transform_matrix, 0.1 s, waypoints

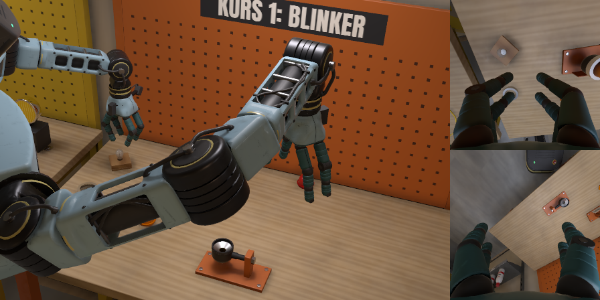R 536 -238 430, 0 0 -100, 0 100 0, 112, tips 19 -66 131, 19 66 131, -19 66 131, -19 -66 131. L 473 462 143, 0 -1 -100, 50 -87 1, 35, tips 19 25 131, 19 -26 131, -19 -26 131, -19 25 131. Base. Camera -45 -951 1067, 43 72 -55, 86 -50 2
right matrix: -1.000 0.000 -0.001 0.536 0.000 1.000 0.000 -0.238 0.001 0.000 -1.000 0.430; gripper: 0.112; thumb: 0.019 -0.066 0.131; index: 0.019 0.066 0.131; middle: -0.019 0.066 0.131; ring: -0.019 -0.066 0.131
left matrix: 0.868 0.496 0.000 0.473 0.496 -0.868 -0.011 0.462 -0.005 0.010 -1.000 0.143; gripper: 0.035; thumb: 0.019 0.025 0.131; index: 0.019 -0.026 0.131; middle: -0.019 -0.026 0.131; ring: -0.019 0.025 0.131
base: 0.000 0.000 0.000

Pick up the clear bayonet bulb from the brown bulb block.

right matrix: -1.000 0.000 0.000 0.536 0.000 1.000 0.000 -0.238 0.000 0.000 -1.000 0.430
left matrix: 0.868 0.497 0.000 0.467 0.497 -0.868 -0.004 0.504 -0.002 0.003 -1.000 0.129; thumb: 0.019 0.026 0.131; ring: -0.019 0.026 0.131
